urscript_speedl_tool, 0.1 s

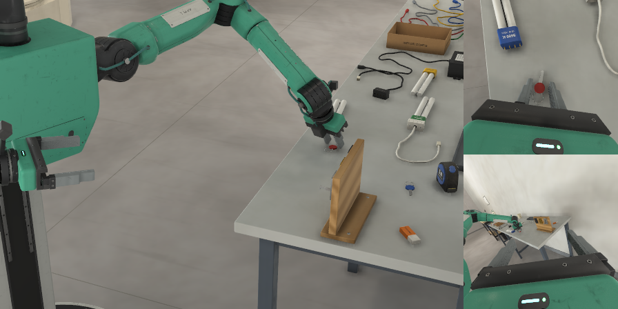R -286 673 1293, 92 7 39, 38 13 -91, 110. L 296 955 1944, 35 85 40, 75 0 -66, 34. Base. Camera 1825, 0 46 89, 100 -1 0

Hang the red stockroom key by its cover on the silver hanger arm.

speedl(in_tool([0.000, 0.000, 0.000, 0.00, 0.00, 0.00]), a=5) # right
rq_move(0) # right
speedl(in_tool([-0.004, -0.001, 0.018, 0.06, -0.02, -0.06]), a=5) # left
rq_move(177) # left
set_base([0.000, 0.000, 0.00])
